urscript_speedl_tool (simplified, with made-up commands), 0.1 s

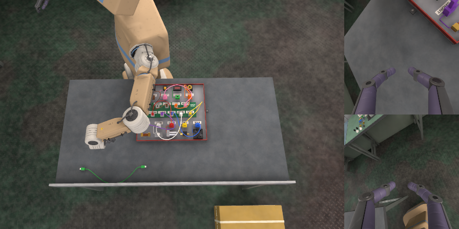R -756 1153 1062, -55 80 -23, 23 41 88, 27, tips 0 -22 146, 0 22 146. L -361 1335 373, -7 90 43, 78 31 -54, 27, tips 0 22 146, 0 -21 147. Base. Camera 1437, 0 94 34, 100 0 0

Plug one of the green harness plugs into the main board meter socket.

right: speedl(in_tool([0.000, 0.000, 0.000, 0.00, 0.00, 0.00]), a=5)
right: rq_move(200)
right: set_thumb([0.000, 0.000, 0.000])
right: set_index([0.000, 0.000, 0.000])
left: speedl(in_tool([-0.149, 0.037, -0.007, -0.05, -0.37, 0.60]), a=5)
left: rq_move(201)
left: set_thumb([0.000, 0.000, 0.000])
left: set_index([0.000, 0.000, 0.000])
set_base([0.000, 0.000, 0.00])
